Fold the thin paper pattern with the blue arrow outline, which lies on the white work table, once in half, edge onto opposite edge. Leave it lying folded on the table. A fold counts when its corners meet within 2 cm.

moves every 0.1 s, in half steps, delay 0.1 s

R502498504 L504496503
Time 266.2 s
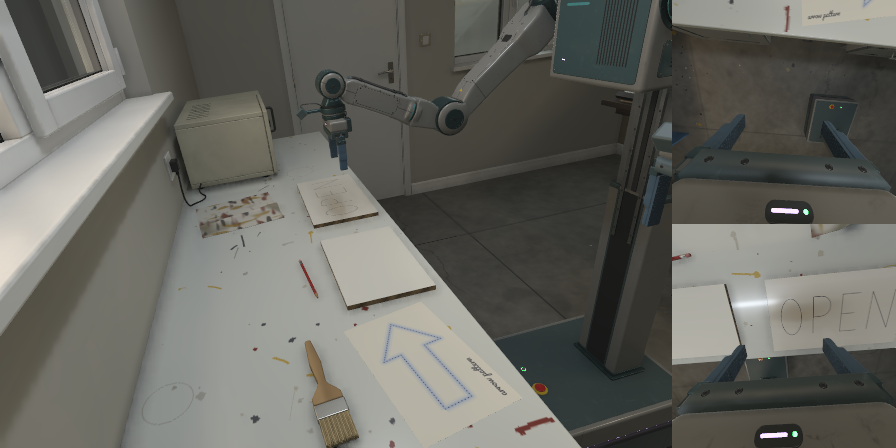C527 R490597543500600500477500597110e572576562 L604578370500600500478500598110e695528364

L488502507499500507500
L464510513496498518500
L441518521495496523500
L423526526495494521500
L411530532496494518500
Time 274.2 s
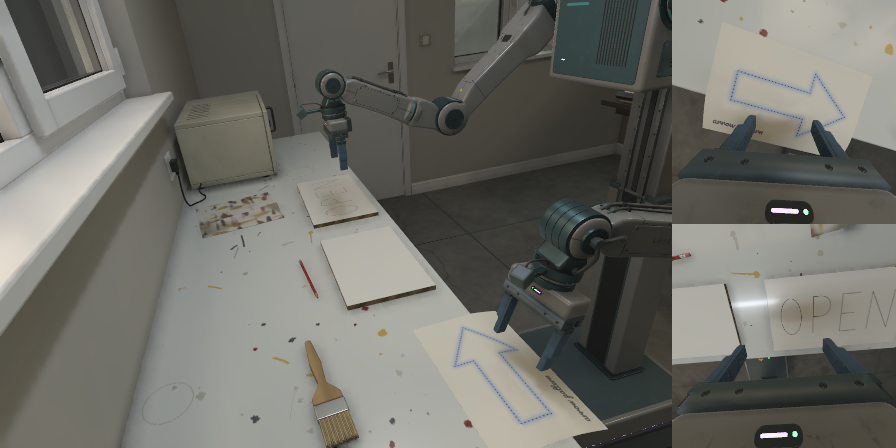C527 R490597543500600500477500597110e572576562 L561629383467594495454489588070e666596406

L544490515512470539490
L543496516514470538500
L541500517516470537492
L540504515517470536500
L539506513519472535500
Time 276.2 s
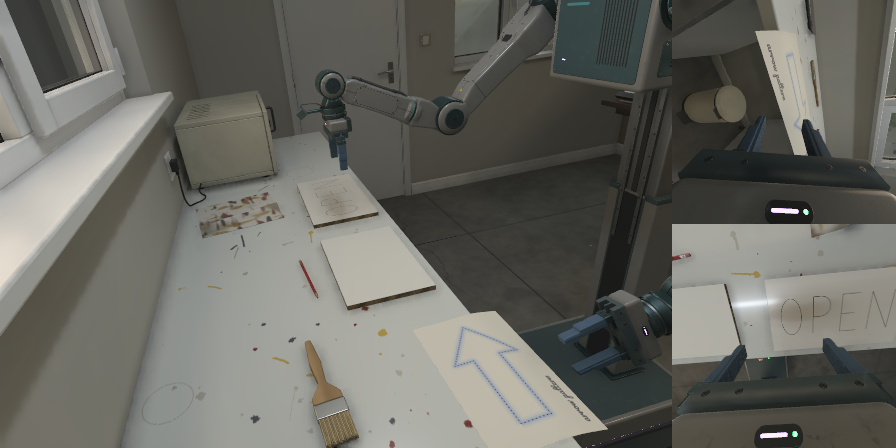C527 R490597543500600500477500597110e572576562 L582639386406531485466410525052e717590411

Re498498501 L497508499512492526500e486528533
L495510498515490533500
L489510497517488541500
L484514500517488543500
L457508492513488536500
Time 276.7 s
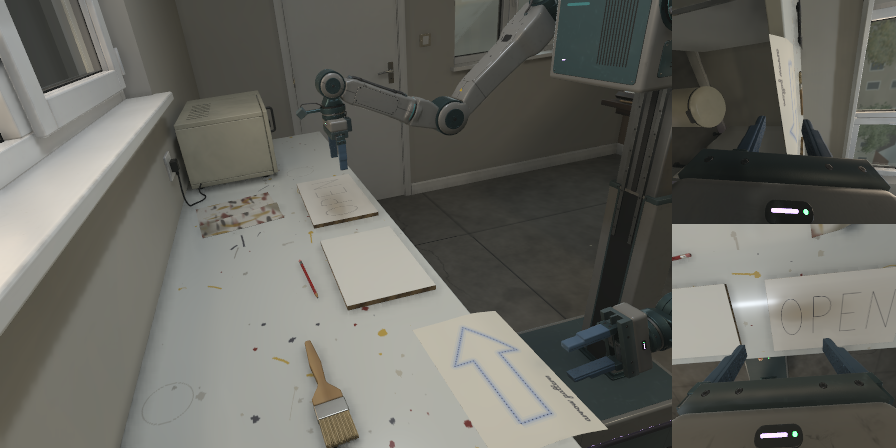C527 R490597543500600500477500597110e572576562 L580641384403512480485402514052e713597419

L431504485510492527500
L416500479506494515500
L419500480
L435498485
L454496491
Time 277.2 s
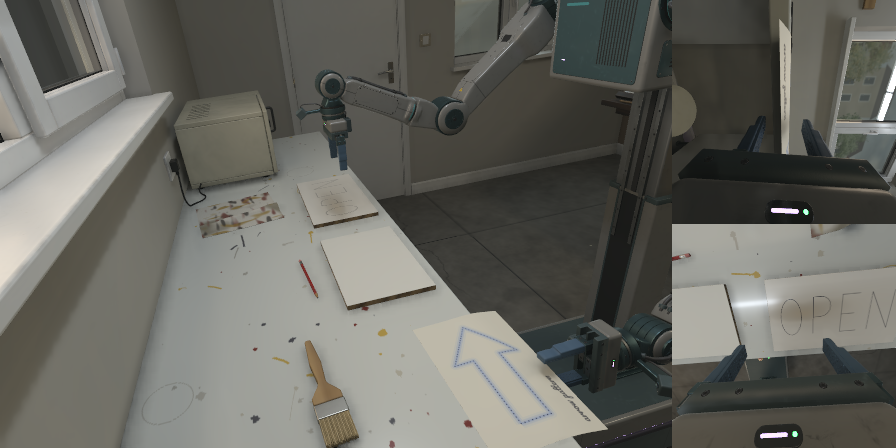C527 R489597543500600500477500597110e572576562 L567642381403501476496400509052e699603423

L475496495500500500500
hold
L496496500
hold
hold
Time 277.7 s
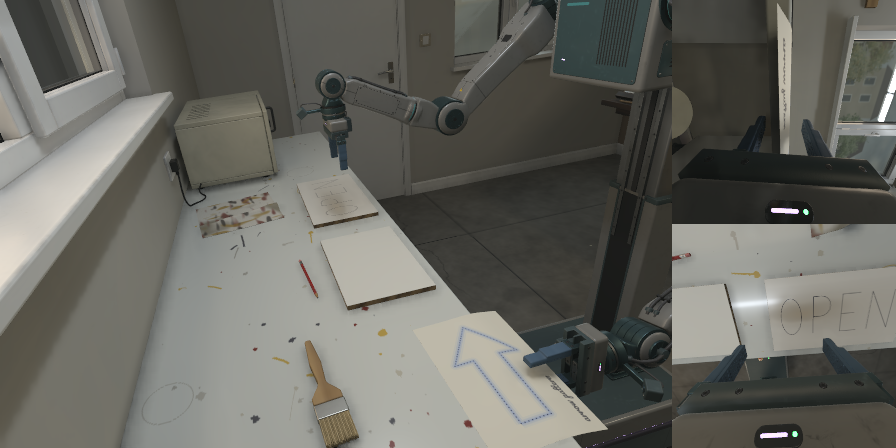C527 R490597543500600500477500597110e572576562 L562642380403501476497400509052e693605424

hold
L501486502499500503500
L500478504497500504460
L500478504496500502460
L499486503498500501460
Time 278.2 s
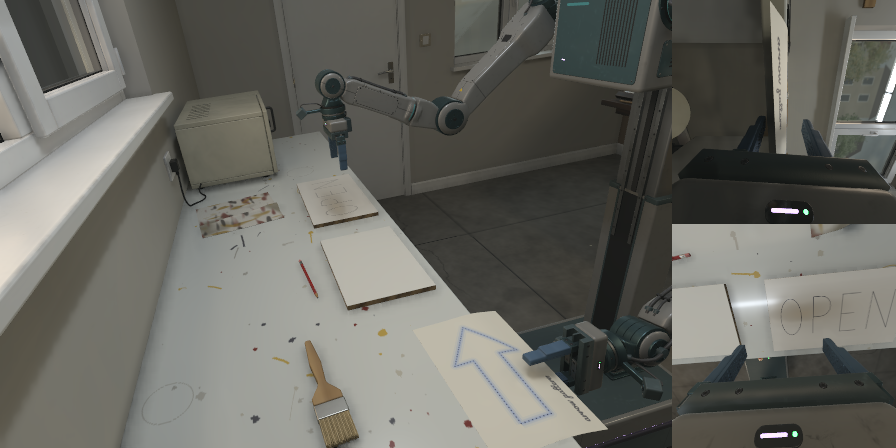C527 R490597543500600500477500597110e572576562 L562640380403500476498400510052e693605423

hold
L501494502500500500461
hold
hold
hold
hold
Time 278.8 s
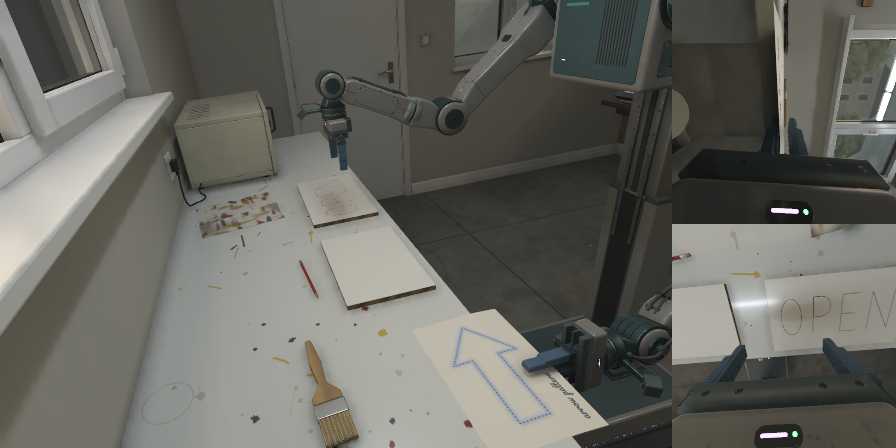C527 R490597543500600500477500597110e572576562 L562639380403500476498401510012e693604423

hold
hold
hold
L501496502498500501500
L501494502493500499500
L501492502487500498500
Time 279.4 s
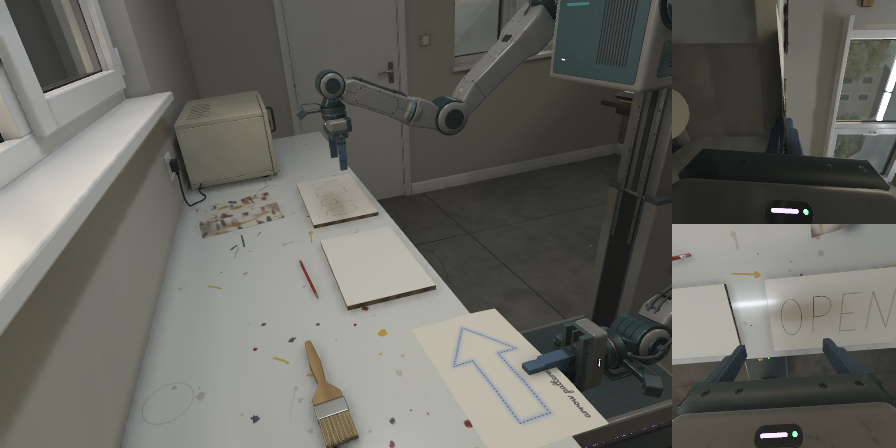C527 R490597543500600500477500597110e572576562 L562639380403500476498401510002e693604423

L501490502479500495500
L502488504471500493500
L502488504468500492500
L500488504466500491500
L500488504466500491500
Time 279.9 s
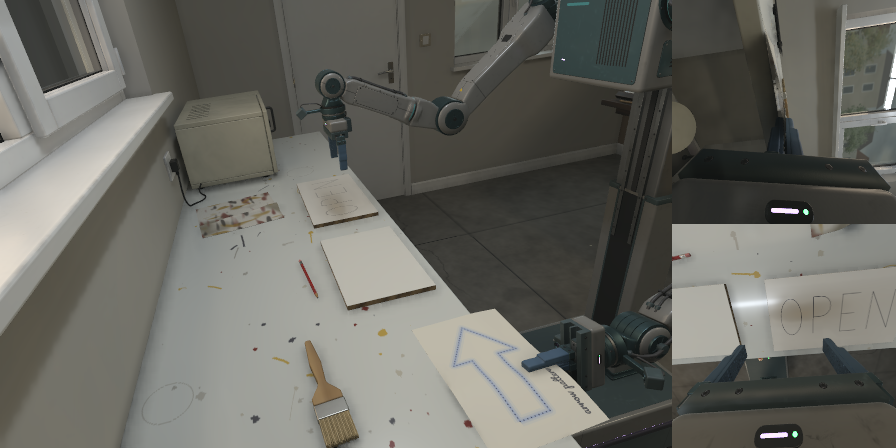C527 R490597543500600500477500597110e572576562 L562638380403500476494404526002e694604423

L500488504466500491500
L499488503466500491500
L499490503466500491500
L500490504466500491500
L498492505464500492500
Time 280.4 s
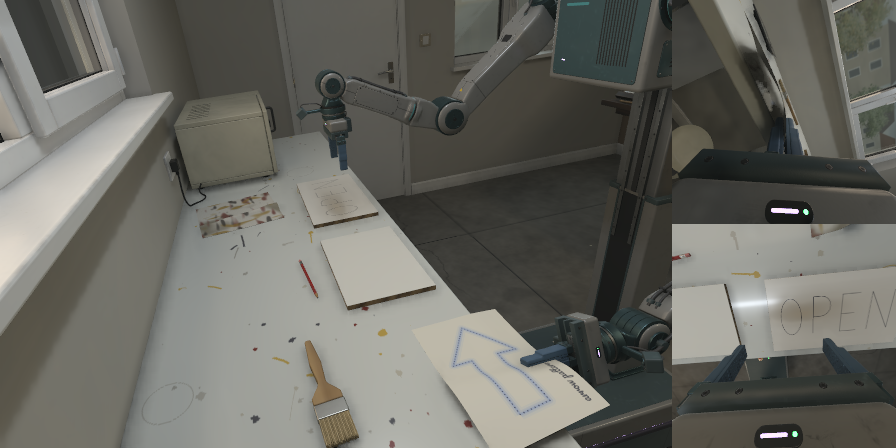C527 R490597543500600500477500597110e572576562 L561636381403500476488413548002e694604423

L498492505464500492500
L498494505466500491500
L498494505466500491500
L498496505466500491500
L496498505466500491500
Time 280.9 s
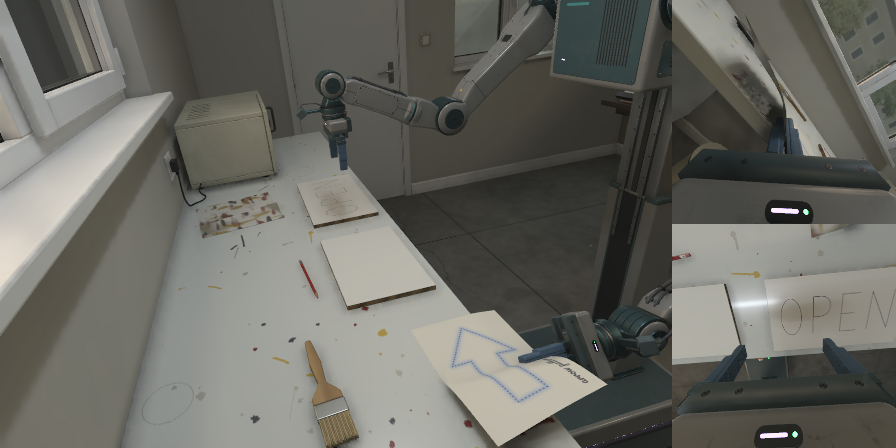C527 R490597543500600500477500597110e572576562 L561636381403500476484427566002e694604423

L493498504466500491500
L491500505466500491500
L488502504466500491500
L486502503466500491500
L485504501465500490500
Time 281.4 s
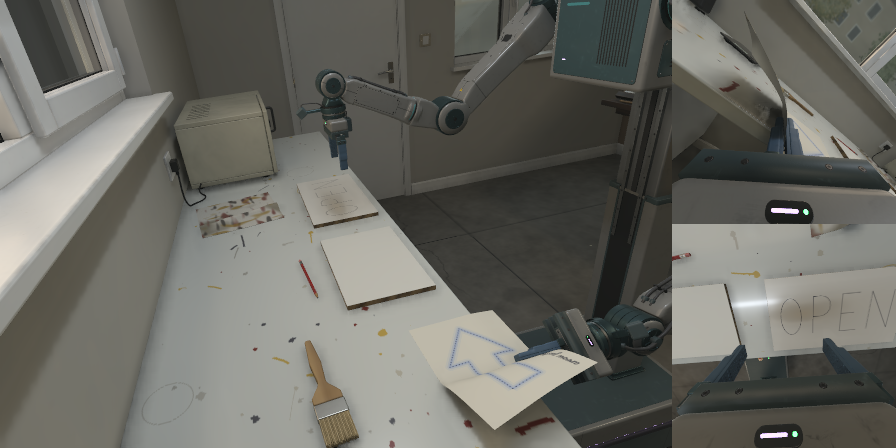C527 R490597543500600500477500597110e572576562 L559635382403499476481445581002e693605424

L484504500465500490500
L481504499467500489500
L479504500467498489500
L479504500467498489500
L479504500465498490500
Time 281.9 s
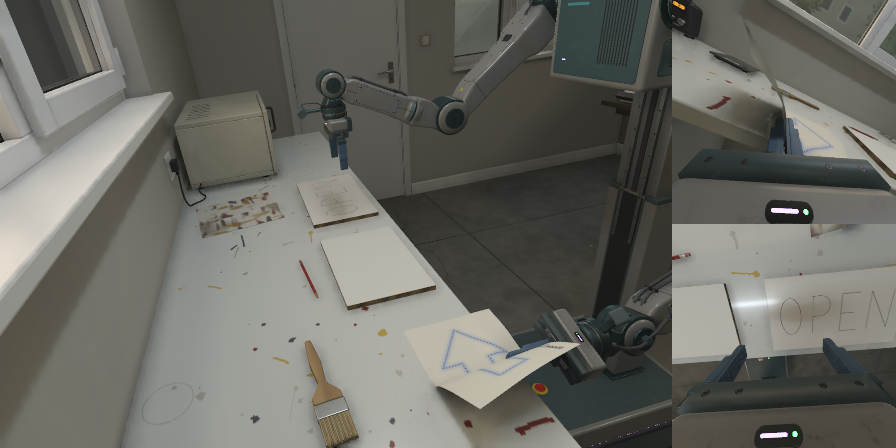C527 R490597543500600500477500597110e572576562 L555635382403499477478469593002e688606424

L478504501465500490500
L478504501467500489500
L477504499467500489500
L477504499470500491500
L481504499475500491500
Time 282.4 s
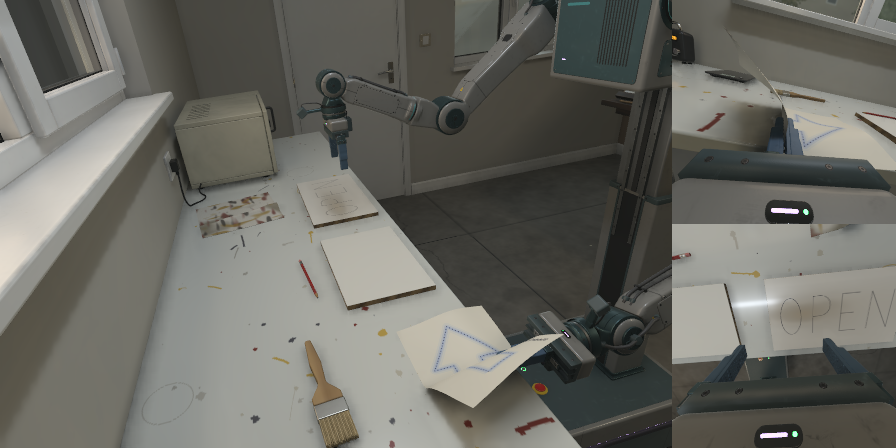C527 R490597543500600500477500597110e572576562 L551634382403499477477491597002e685606425

hold
hold
L500504500
hold
hold
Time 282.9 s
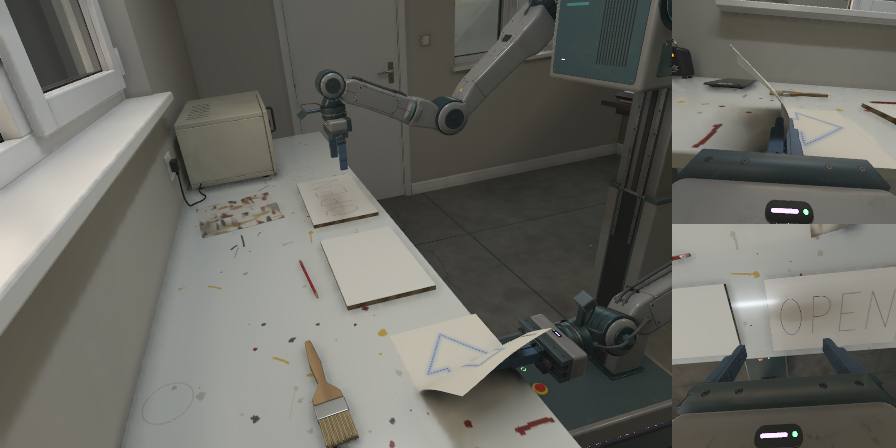C527 R490597543500600500477500597110e572576562 L549635382403499477477503597002e682607425

hold
L499508498494498497500
L496512497485498494500
L493512499477498492500
L491512500471498488500
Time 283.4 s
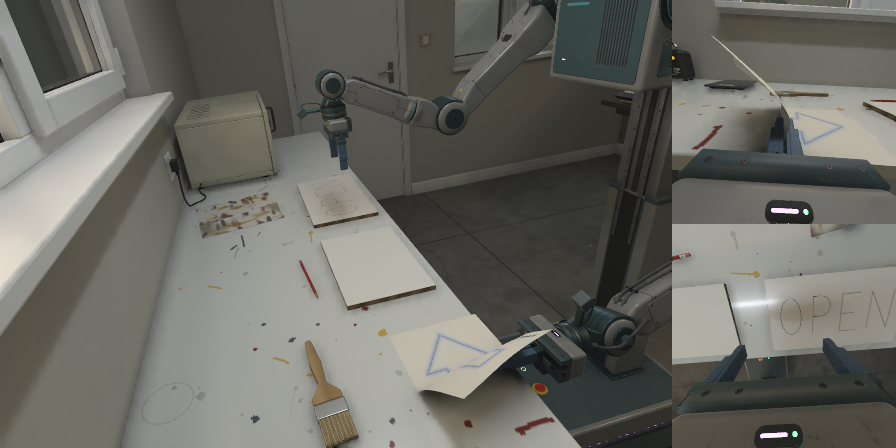C527 R490597543500600500477500597110e572576562 L548635382403499476476507597002e682607425

L489512501468498488500
L489512501466498487500
L492510502466500487500
L495510503466500487500
L496510505466500487500
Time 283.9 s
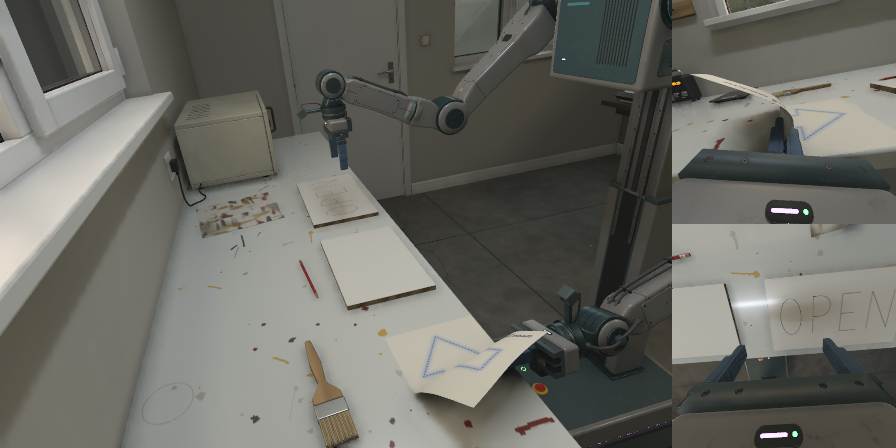C527 R490597543500600500477500597110e572576562 L546635383403499476477532592002e679607427

L497508504465500490500
L497506504465500490500
L497506504464500488500
L497506504465500490500
L499506503465500490500
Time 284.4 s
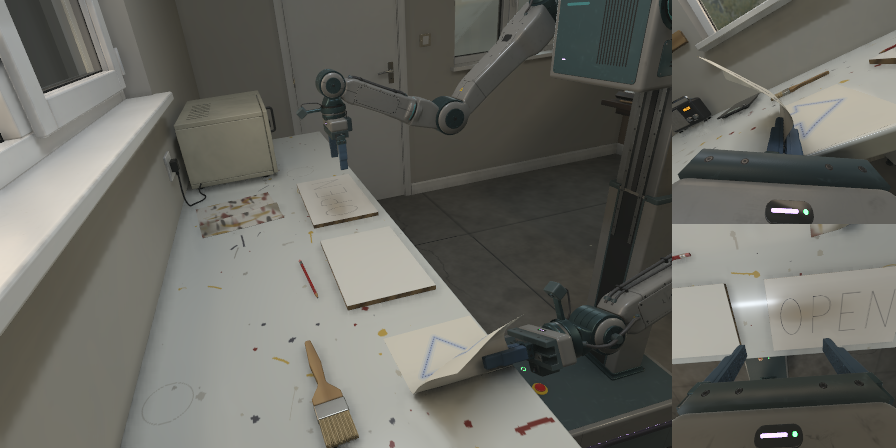C527 R490597543500600500477500597110e572576562 L545635384403500476480553582002e679607427

L500506504465500490500
L502506504462500489500
L502506504462498489500
L501506502463498490500
L501506502465500490500
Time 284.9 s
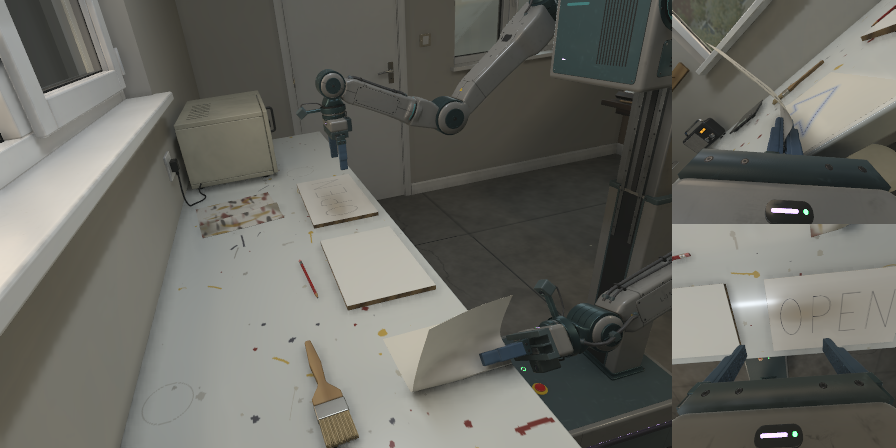C527 R490597543500600500477500597110e572576562 L545635385403500476484573566002e679608428

L501506502465500490500
L503506501465500490500
L503506501463500490500
L503508501463500490500
L504508503462500489500
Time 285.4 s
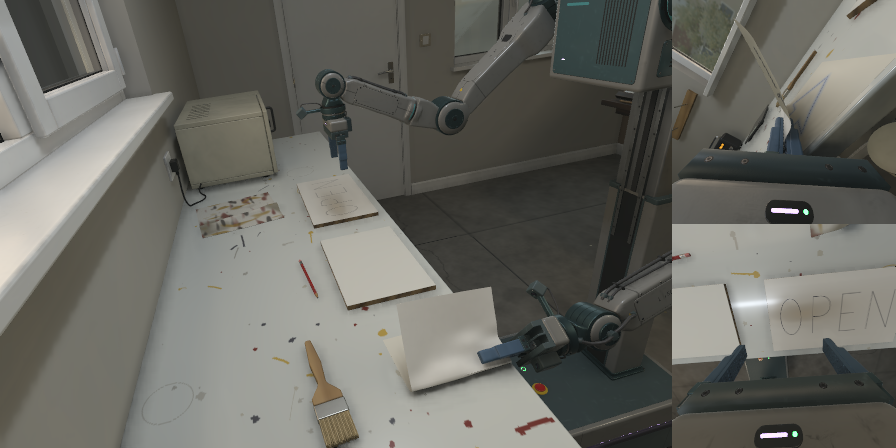C527 R490597543500600500477500597110e572576562 L544635385403500476488588546002e679608428

L504508503464500488500
L503508501465500490500
L504508500465500490500
L504508500465500490500
L504508500467500490500
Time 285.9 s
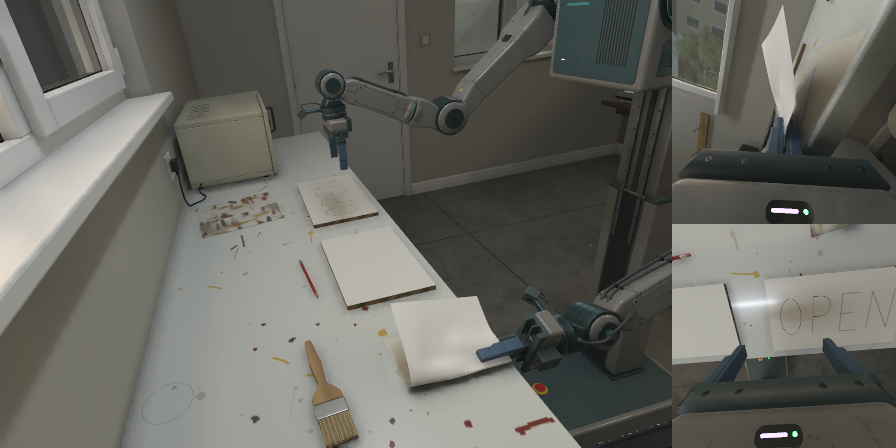C527 R490597543500600500477500597110e572576562 L544635386403500476494597522002e679608428

L504508500473500492500
hold
hold
hold
hold
